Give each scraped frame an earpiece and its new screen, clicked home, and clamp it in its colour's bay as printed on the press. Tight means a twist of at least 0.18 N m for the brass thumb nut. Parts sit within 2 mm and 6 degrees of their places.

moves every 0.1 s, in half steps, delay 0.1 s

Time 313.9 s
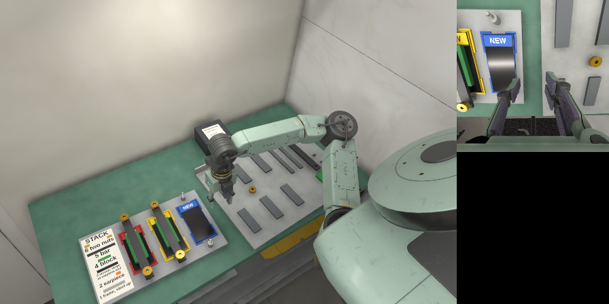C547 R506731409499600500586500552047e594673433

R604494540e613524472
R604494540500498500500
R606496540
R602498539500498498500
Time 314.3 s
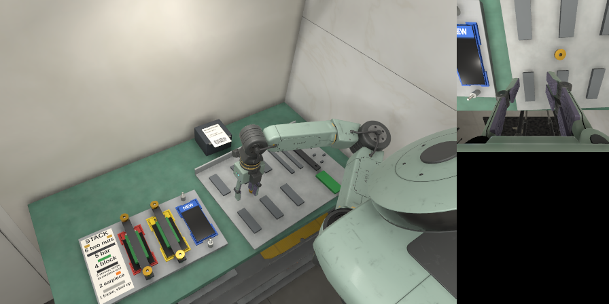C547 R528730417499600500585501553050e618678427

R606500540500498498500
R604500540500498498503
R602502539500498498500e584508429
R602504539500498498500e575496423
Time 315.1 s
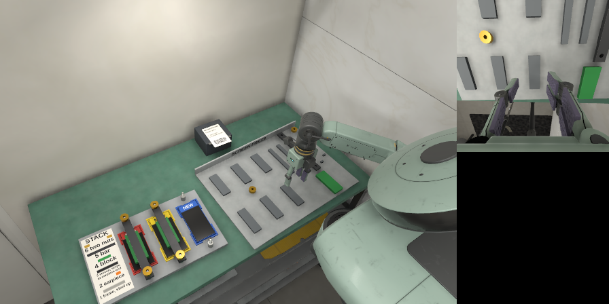C547 R572730433499600500583501555053e654685398

R604508538
R604508538500498500500
R598508537
R594510536500498498500
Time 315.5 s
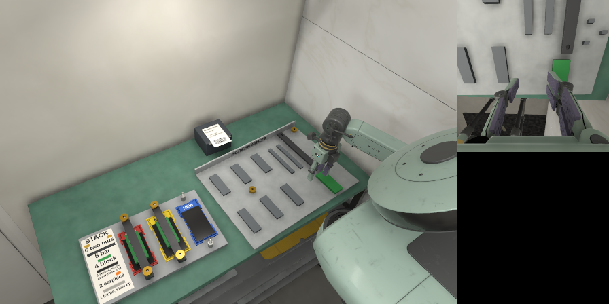C547 R593732441499600500583501557053e662685384

R566518527
R538524515
R515518507
hold
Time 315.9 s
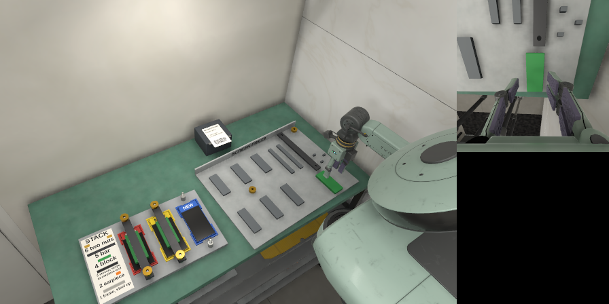C547 R608736447500600499582501557053e665689378

hold
hold
hold
hold
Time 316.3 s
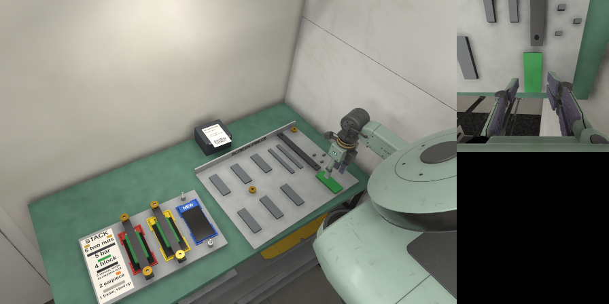C547 R608736447500600500582500557053e665690378

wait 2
R500520498
R500540498
R498550500
R500546500
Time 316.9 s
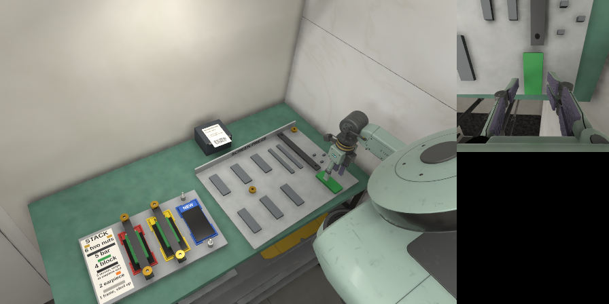C547 R608740447500600500582500557053e666691378

R500538500
R500528500
R500514500
hold
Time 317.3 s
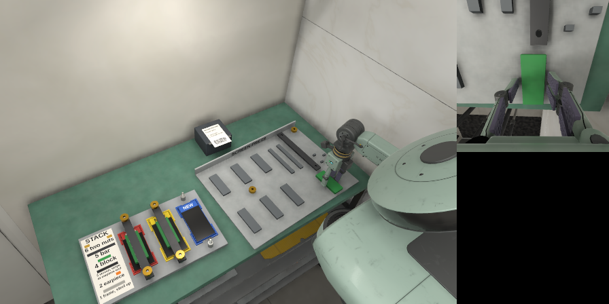C547 R608749447500600500582500557053e666695378

hold
hold
R500500500500500500489
hold
hold
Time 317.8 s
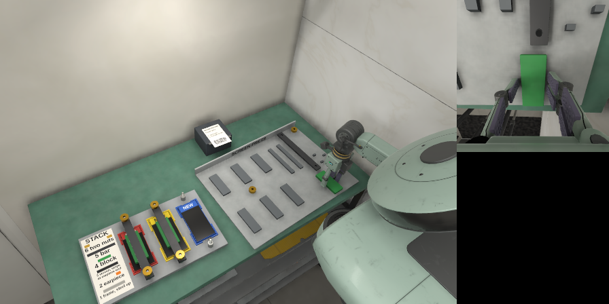C547 R608749447500600500582500557051e666696378

hold
hold
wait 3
R500476500
R496450499
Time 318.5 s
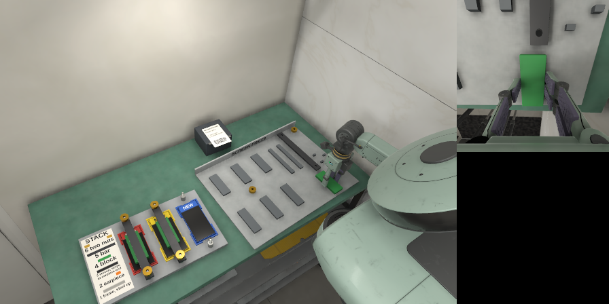C547 R608749447500600500582500557044e666696378

R483430494
R462424485
R434444475500502500500
R411466466
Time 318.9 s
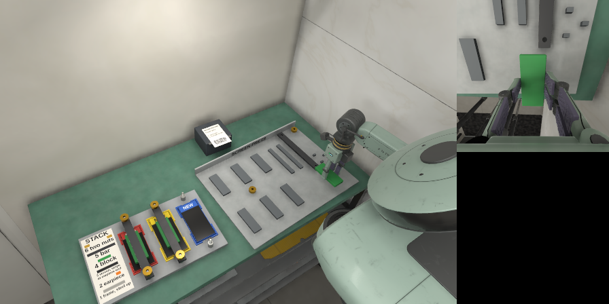C547 R603735445500600500582500557044e665689379

R398484463
R396490462e469480557
R394492460500502502500e461482563
R396492460
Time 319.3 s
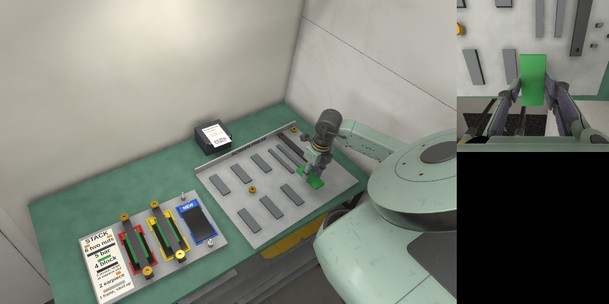C547 R582731437501600500583499556044e659683389

R396492462500502502500
R394494460
R394496460498502502500
R396498460
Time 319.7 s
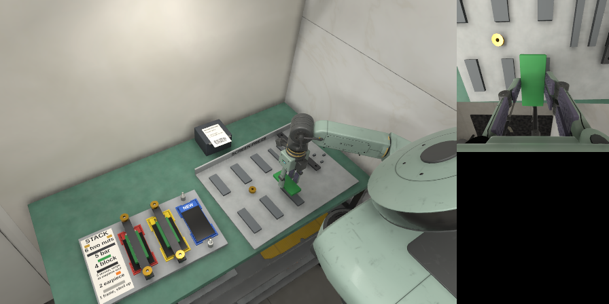C547 R560730429500600500583499555044e648676403

R392500461500502502500
R396500462
R394500460500502500500e402478560
R394502460e395510566
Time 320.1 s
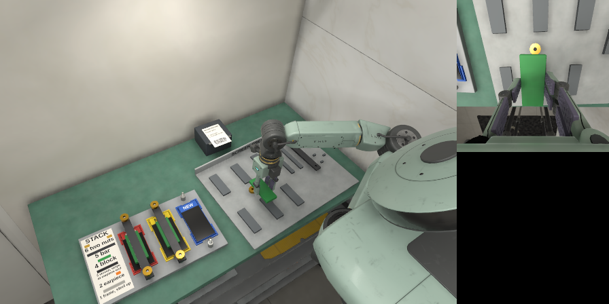C547 R538730420500600500584500554044e631669417

R394506462500502502500e390514559
R396508462500502502500e389502545
R398506463e389488530
R396506462500502502500e382512531
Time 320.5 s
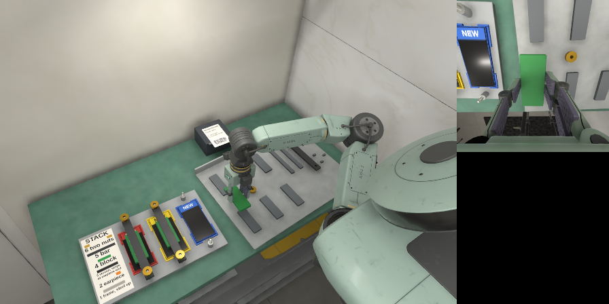C547 R516731412501600500585499553044e607670429

R394508462e379528528
R398512461500502502500e384520515
R402518463e391506502
R415526468502502500500e406508497
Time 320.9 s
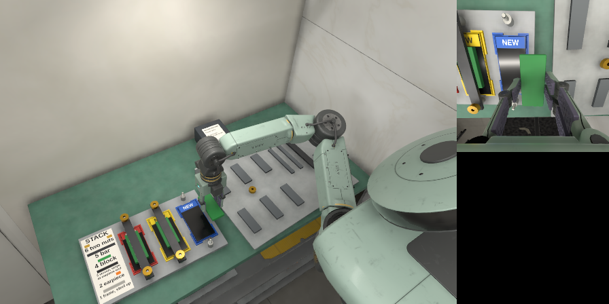C547 R494733404501600500586500552044e582672434

R447538482
R477542493
R496528499
R502510500
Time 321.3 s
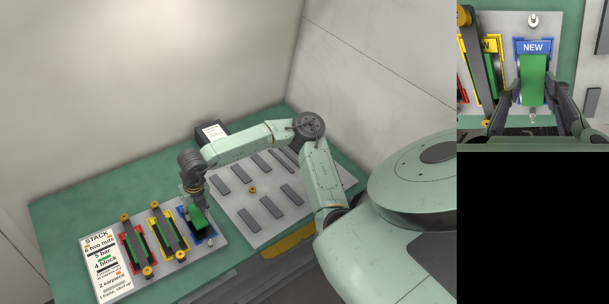C547 R484740400501600500586499551044e567675433

R502502500500500502500
hold
hold
R500498502
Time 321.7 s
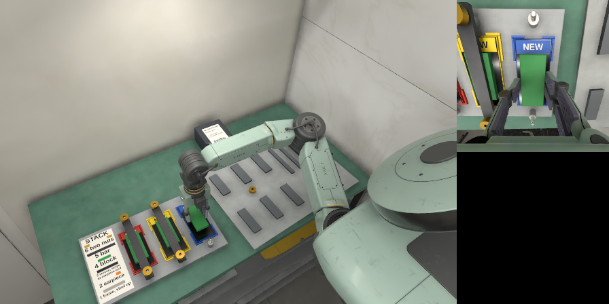C547 R484741400500600500586500551044e568676434

hold
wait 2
R500512500
R500524500
R500524500
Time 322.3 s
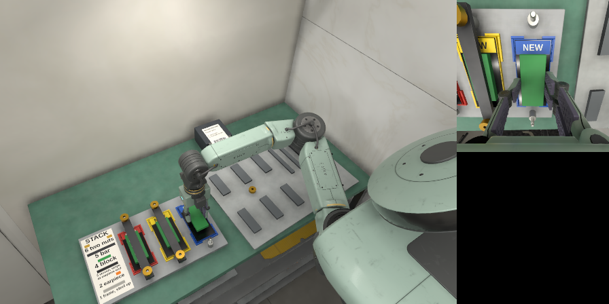C547 R484743400500600500586500551044e568676434

R500518500
hold
hold
hold
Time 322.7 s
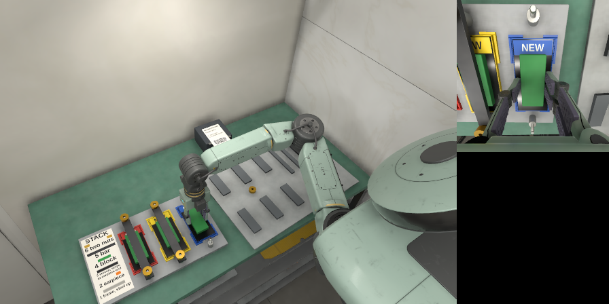C547 R484746400500600500586500551044e568678434

R500502500500500500508
hold
hold
hold
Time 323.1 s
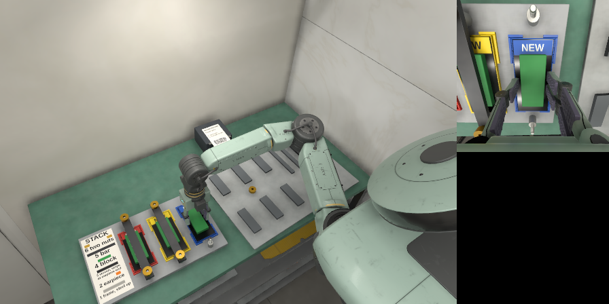C547 R484746400500600500586500551052e568678434

hold
hold
R502474500
R505448503500500500497
R522432521500500500497
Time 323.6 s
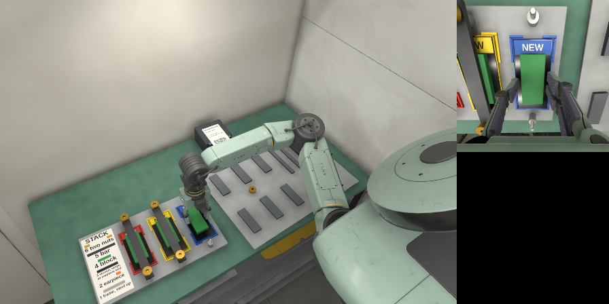C547 R484742400500600500586500551052e568677434

R542432540500500500495
R564452562
R578476573500498500497
R583490578
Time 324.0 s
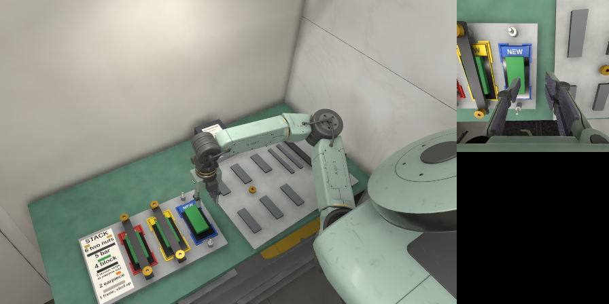C547 R494731410500600500586500551045e579672433

R584492581500498498497e595518495
R584492581500498498500
R582494580
R584494581500498500500
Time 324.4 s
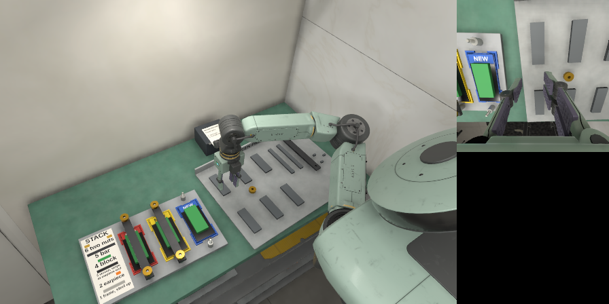C547 R512729427500600500585500553040e600675432

R583496578500496498496
R583498578
R584500581500498498500
R584500581
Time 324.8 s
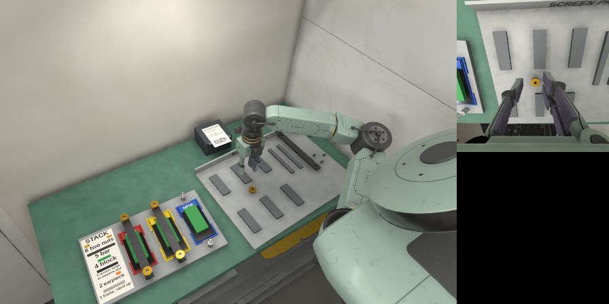C547 R529728443500600500584500554036e616678428

R584502581500498500500
R584504581
R585506579502498498497
R586508581502498498500
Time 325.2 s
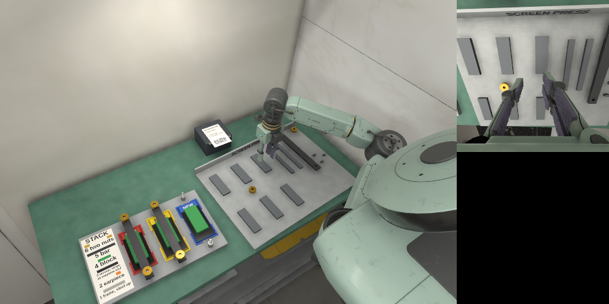C547 R547729460500600499583501555036e627681423

R581508578e525518487
R580508580e518518492
R582508580500498498500
R581510576
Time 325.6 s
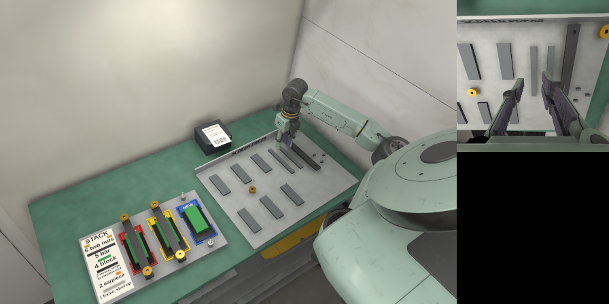C547 R565730477500600499583501556033e633685420

R578512573502498498500
R554518553
R532522532
R511516513
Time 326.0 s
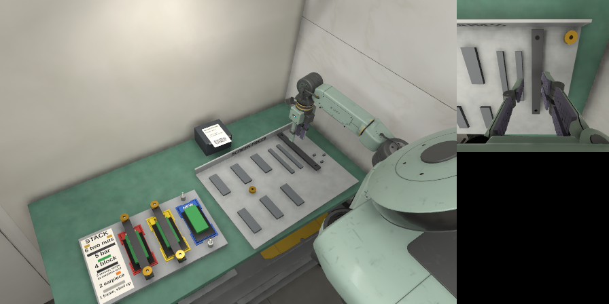C547 R579733490500600499582500557033e634686420

hold
R498500500
hold
hold
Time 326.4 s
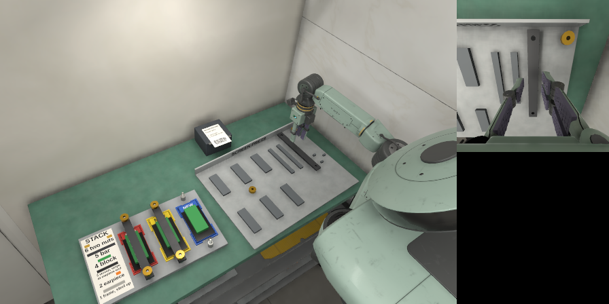C547 R580735491500600500582500557033e634687420

R500500500
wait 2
R509508488
R515518477
R517528477
R512536482
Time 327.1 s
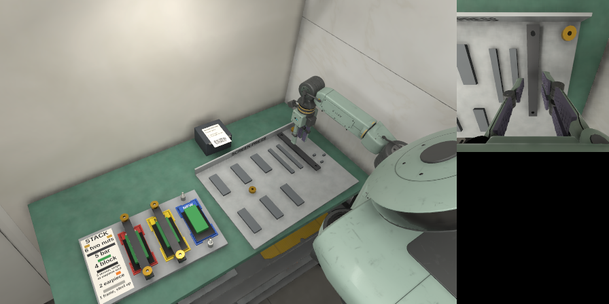C547 R582737488500600500582500557033e637688418

R508540490
R503540497
R500532500
R500524500
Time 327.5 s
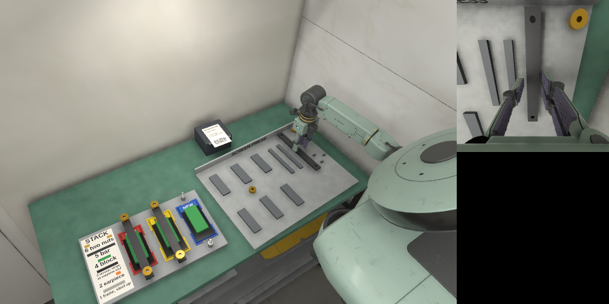C547 R583744486500600500582500557033e640692416

R500512500
hold
hold
R500500500500500500490
hold
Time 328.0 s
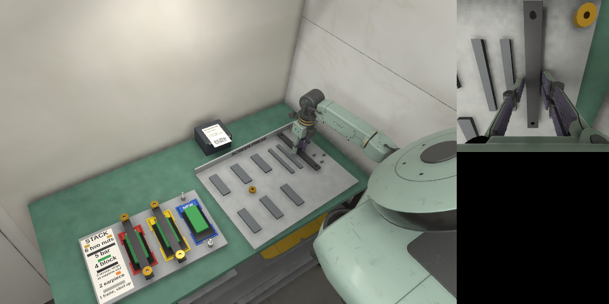C547 R583748486500600500582500557033e640694416

R500500500
hold
hold
hold
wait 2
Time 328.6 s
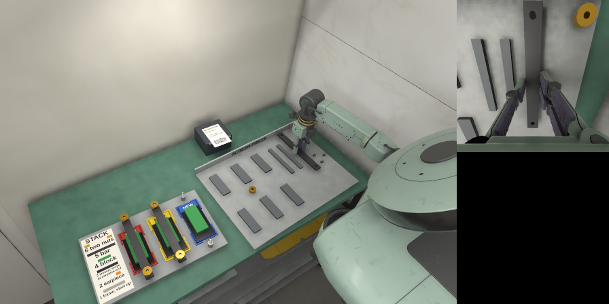C547 R583748486500600500582500557026e640694416

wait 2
R500476500
R498452498
R486432489
R471428475
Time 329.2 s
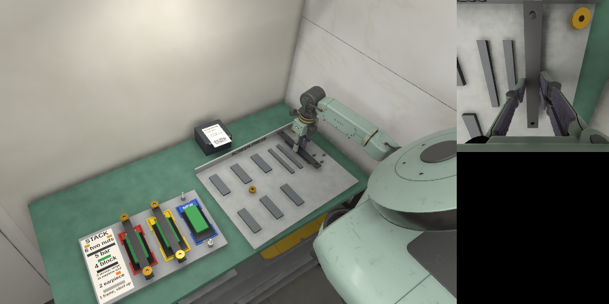C547 R583743486500600500582500557026e640691416

R448446458
R432470439500502502500
R421486431e490498508
R419490431498502500500e483496513
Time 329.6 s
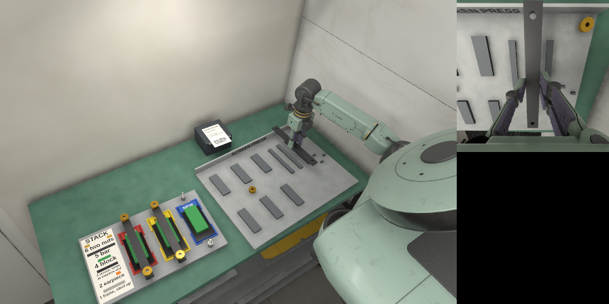C547 R573732477500600500582500557026e638685416

R416492428498502500500
R418492428
R417492430500502502500
R419494431
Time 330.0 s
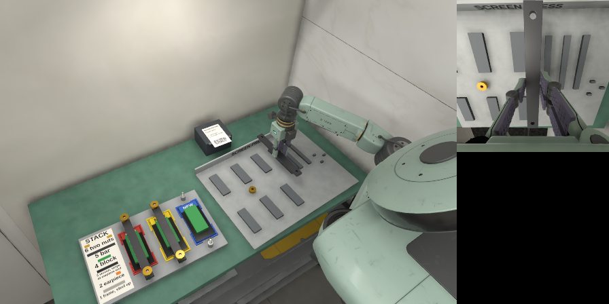C547 R556730462501600500583499556026e634683419

R417496430
R418496428498502500500
R417498430
R419500431
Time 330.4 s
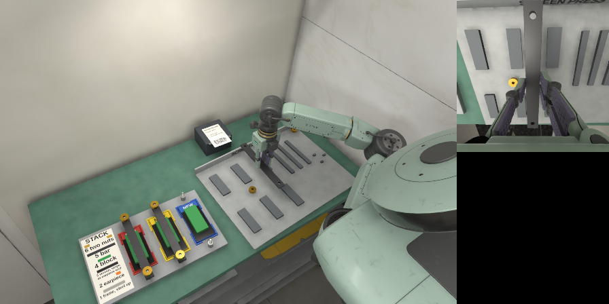C547 R539729448500600500584500555026e625680424

R418502428500502502500
R419502431e428492527
R416502428500502502500
R417504430
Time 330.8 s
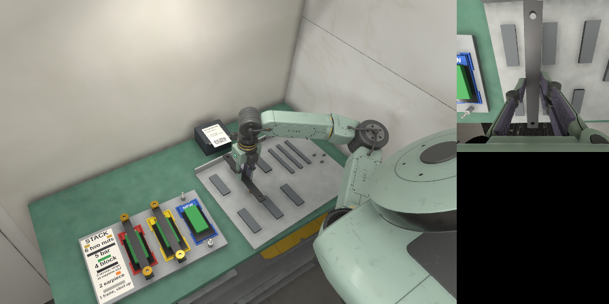C547 R521730433500600500585500553026e611676429

R419506431498502500500
R420506429
R419508431500502502500
R419508431500502502500
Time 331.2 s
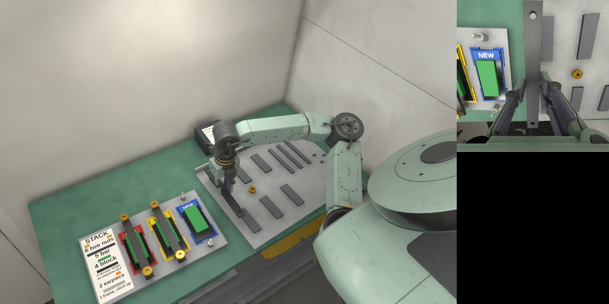C547 R504731418501600500585499552026e593674433

R419506431
R428508439500502500500
R447516453e435508498
R469522473
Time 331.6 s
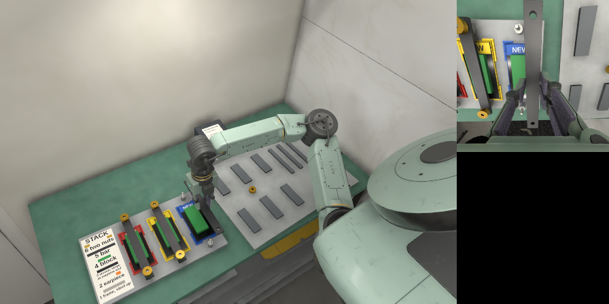C547 R488733404501600500586499551026e573671433

R490516490500500502500
R498506500
hold
hold
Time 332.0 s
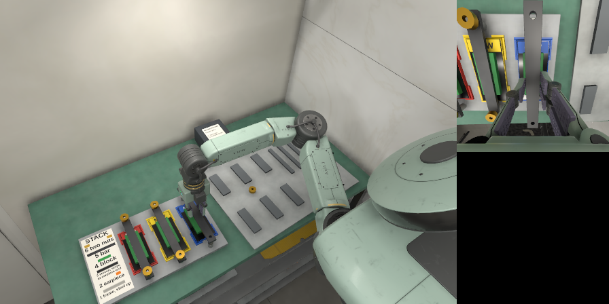C547 R484736400500600500586500551026e568673433

R500498500
hold
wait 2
R500512500
R500524500
